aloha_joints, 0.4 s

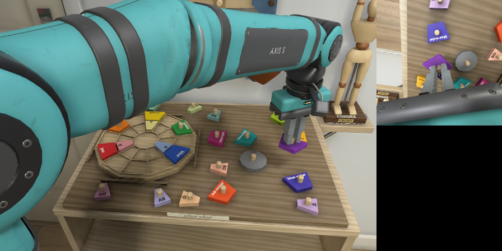R joints 33 11 95 0 74 -61, 651 -384 97, 0 0 -100, -47 88 0, 11. Camera 81 -276 541, 78 18 -60, 20 -98 -4
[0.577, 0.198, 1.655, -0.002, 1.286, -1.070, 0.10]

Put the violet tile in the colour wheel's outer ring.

[0.457, 0.070, 1.812, 0.000, 1.250, -0.188, 0.00]
